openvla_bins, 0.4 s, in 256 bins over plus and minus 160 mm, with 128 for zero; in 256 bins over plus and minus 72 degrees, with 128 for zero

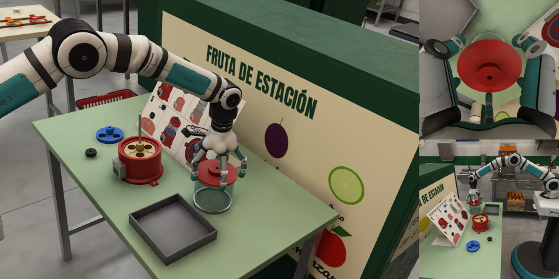R 20 91 1209, -8 84 54, 86 -21 46, 132, tips 0 -75 146, 70 -23 147, 43 59 147, -44 60 147, -71 -24 147. Camera 843, 9 -84 -54

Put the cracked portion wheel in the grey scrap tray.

102 81 105 136 133 115 232 128 126 128 130 127 128 129 130 128 127 130 128 127 128 128
